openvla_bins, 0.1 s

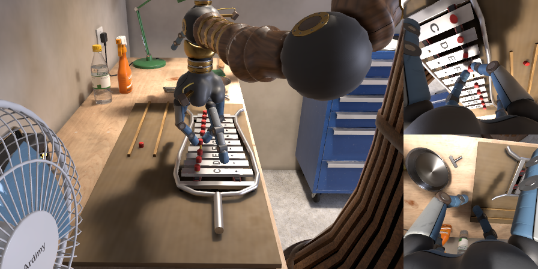R 5 -272 1277, 0 90 44, -66 33 -68, 23, tips 0 -21 179, 143 0 160, 0 21 179, -145 0 158. L -5 8 934, -1 90 44, -90 18 -38, 10, tips 0 14 180, 132 0 168, 0 -16 180, -132 0 168. Base. Camera 499, 0 -90 -44

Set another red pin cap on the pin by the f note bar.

128 128 128 128 128 128 30 128 128 128 128 128 128 128 128 128 128 128 128 128 129 129 128 128 128 0 128 128 128 128 128 128 128 128 128 128 128 128 128 128 128
